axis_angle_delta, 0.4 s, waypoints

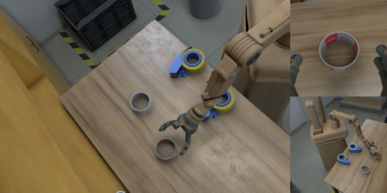R 401 -376 91, 53 -59 -61, -74 -67 -1, 101, tips 0 -58 122, 10 57 123, -10 57 123. Camera 606 -277 1082, -35 -20 -92, -10 98 -18

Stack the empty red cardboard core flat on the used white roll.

position: 2.6 -2.8 -6.1; gripper: 10.1; thumb: 0.0 0.0 0.0; index: 0.0 0.0 0.0; middle: 0.0 0.0 0.0
